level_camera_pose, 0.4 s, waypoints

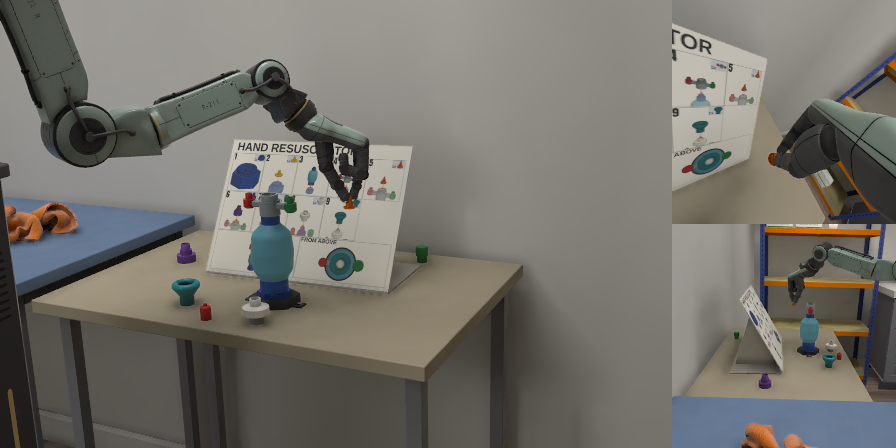R 11 351 1579, 11 99 2, 97 -11 20, 0, tips 20 48 148, 22 66 150, 8 54 76, -14 51 68. Base. Camera 1328, -1 25 97, 100 4 0
R503588645511599502597489520000t500500500i500500500m500500500r500500500 B500500500

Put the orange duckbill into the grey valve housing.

R480573646509600497595490472000t501509497i501492497m500499500r500499501
